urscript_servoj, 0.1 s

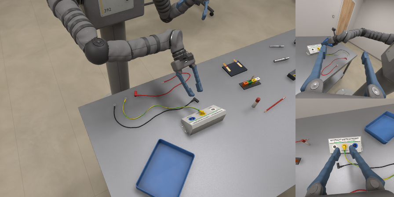R joints 82 0 -98 91 62 -99 -54, 614 132 150, 76 6 -65, 6 -100 -2, 32. L joints -15 21 62 139 -93 110 -62, 292 310 321, 55 -83 -9, -82 -55 17, 124. Camera 1037 -373 915, -51 31 -80, 50 87 2
servoj([1.4381, 0.0071, -1.7176, 1.5863, 1.0870, -1.7294, -0.9348]) # right
rq_move(189) # right
servoj([-0.2610, 0.3715, 1.0778, 2.4184, -1.6224, 1.9146, -1.0903]) # left
rq_move(0) # left

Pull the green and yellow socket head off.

servoj([1.4115, -0.0936, -1.7025, 1.4018, 1.1704, -1.7538, -0.9407]) # right
servoj([-0.2611, 0.3707, 1.0782, 2.4182, -1.6219, 1.9146, -1.0910]) # left
